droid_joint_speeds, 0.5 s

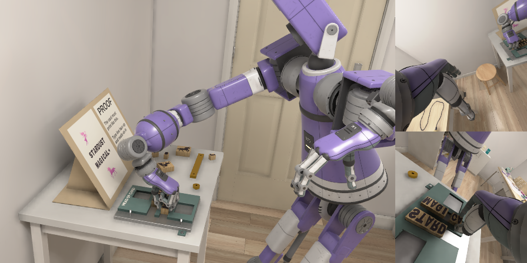R joints 81 16 -74 52 97 -96 -119, 467 -77 38, 0 0 -100, -88 48 0, 10, tips 15 29 124, 15 63 125, 7 45 62, -10 43 56. L joints 109 122 -61 141 105 -71 13, 269 359 363, 0 0 -100, -98 17 0, 96, tips 15 12 123, 21 -106 124, 4 -106 125, -13 -107 122. Torso joints 476. Base. Camera 746 893 747, -32 -86 -40, -94 32 8

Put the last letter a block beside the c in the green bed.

[-0.03, 0.10, 0.01, 0.13, 0.00, 0.00, 0.03, 1.00, 0.000, -0.004, 0.001, 0.000, 0.006, 0.002, 0.000, 0.000, 0.000, 0.000, 0.000, 0.000, 0.00, 0.00, 0.00, 0.00, 0.00, 0.00, 0.00, 0.00, 0.000, 0.000, 0.000, 0.000, 0.000, 0.000, 0.000, 0.000, 0.000, 0.000, 0.000, 0.000, 0.000, 0.000, 0.000, 0.000]
